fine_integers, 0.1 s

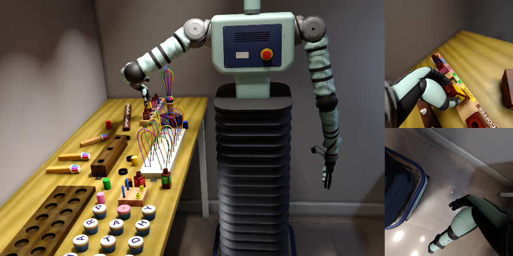R 55 -335 555, -67 24 -70, 64 -27 -71, 81, tips 13 -10 103, 18 89 104, 3 90 105. L 231 542 910, -17 -22 -96, -99 1 17, 24, tips 14 -20 104, 18 -57 105, 4 -57 105. Base. Camera -1773 -22 1588, 91 15 -37, 14 -99 -6
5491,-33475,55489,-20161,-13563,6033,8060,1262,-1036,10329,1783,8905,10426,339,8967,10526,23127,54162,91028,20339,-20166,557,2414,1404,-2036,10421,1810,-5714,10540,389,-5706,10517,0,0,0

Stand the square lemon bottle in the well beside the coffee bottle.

5493,-33462,55494,-20159,-13558,6042,8060,1258,-1031,10331,1785,8896,10429,337,8960,10529,23589,54311,90239,19985,-20448,377,972,1559,-3736,9924,1746,-4603,10224,412,-5133,10294,-7,2,-2
